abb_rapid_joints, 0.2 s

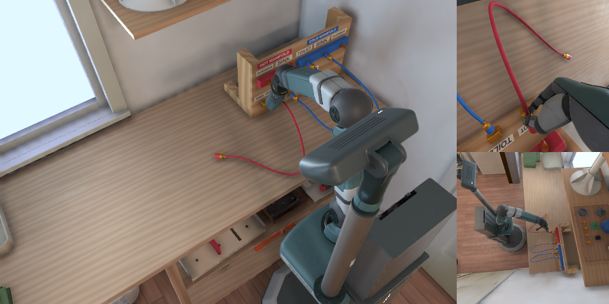R joints 13 11 110 32 -117, 566 -154 180, 46 -66 -60, 10 71 -70, 0, tips 14 37 124, 16 58 125, 6 45 63. Torso joints 537. Base. Camera -252 579 1273, 53 -31 -79, -57 -82 -5
MoveAbsJ [12.9,11.3,110.5,32.4,-117.0], vmax, fine, tool0;
g_MoveTo 0.0;
Set_thumb [14.4,36.9,123.7];
Set_index [16.4,58.0,125.3];
Set_middle [6.2,45.1,62.9];
Set_torso [536.6];
Set_base [0.0,0.0,0.0];

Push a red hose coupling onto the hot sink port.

MoveAbsJ [18.6,12.8,105.7,37.7,-123.8], vmax, fine, tool0;
Set_thumb [19.1,67.2,109.0];
Set_index [21.8,27.9,109.2];
Set_middle [6.2,45.1,62.8];
